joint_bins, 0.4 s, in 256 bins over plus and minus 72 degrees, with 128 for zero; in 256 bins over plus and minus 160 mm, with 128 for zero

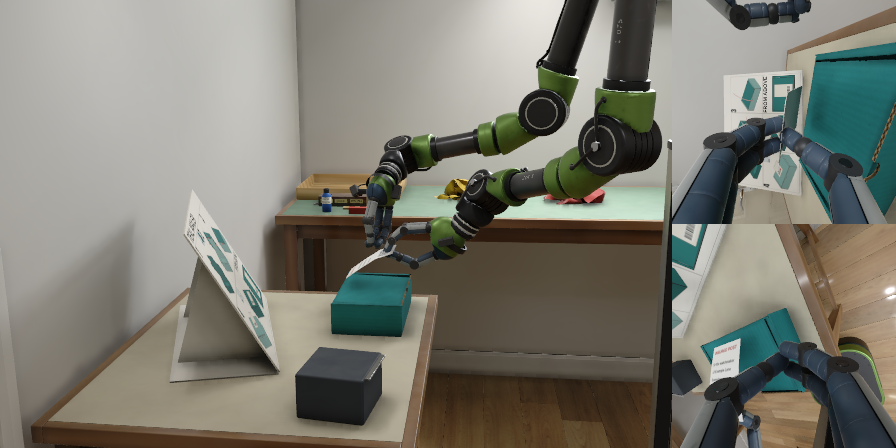R joints 12 9 69 67 -78 83, 550 -161 130, 14 40 -90, -32 -85 -43, 0, tips 0 -4 144, 12 4 146, -12 6 146. L joints -50 -4 78 -32 -54 64, 492 -34 142, 96 -1 -26, -26 1 -96, 0, tips 0 5 145, 12 -8 146, -12 -8 146. Torso joints 833. Base. Camera 322 1608 583, 17 -96 -23, -99 -17 -2

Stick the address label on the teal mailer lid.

116 129 123 130 141 129 0 128 128 128 128 128 128 128 128 128 130 130 123 138 127 122 0 128 128 128 128 128 128 128 128 128 128 128 128 128
